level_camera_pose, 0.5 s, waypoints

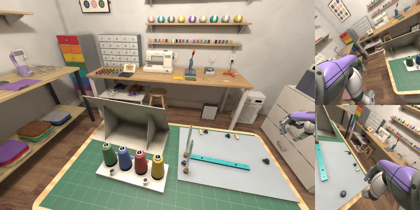R 551 386 374, -2 100 -1, -35 0 94, 26, tips 15 27 124, 23 67 125, 6 67 125, -10 40 66. L -471 118 140, 0 100 0, 20 0 -98, 40, tips 15 -9 116, 15 -84 116, 7 -43 74, -10 -40 66. Base. Camera 560, 0 54 84, 100 0 0
R638596344498600499465500594026t500500500i500500500m500500500r500500500 L382530285500600500520500402040t500500500i500500500m500500500r500500500 B500500500

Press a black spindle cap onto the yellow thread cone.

R633624341500600500465500594026i501500500 L382530285500600500520500402039t500500499r500500499
